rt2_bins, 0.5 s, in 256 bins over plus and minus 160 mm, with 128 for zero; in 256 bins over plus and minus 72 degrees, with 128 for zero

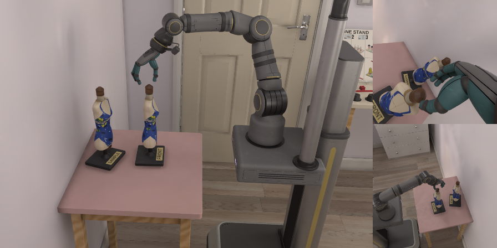R 512 9 1074, -5 -6 -100, 96 29 -7, 42, tips 13 12 105, 20 67 105, 6 66 106. Base. Camera 343 1286 1627, 1 -87 -50, -100 -3 3

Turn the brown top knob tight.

0 122 129 108 132 124 128 122 128 128 128 128 128 128 128 128 128 128 128 128
